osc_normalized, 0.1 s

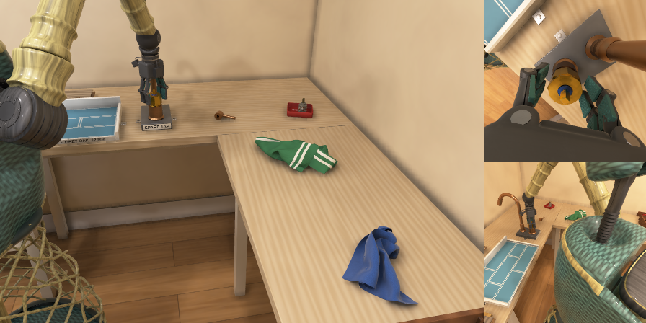R 718 -93 977, 0 0 -100, 95 -31 0, 66. Base. Camera -522 -1014 1604, 79 34 -52, 41 -91 3

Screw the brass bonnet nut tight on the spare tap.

[0.000, 0.000, 0.000, 0.007, 0.001, 0.343, -0.17, 0.000, 0.000, 0.000]
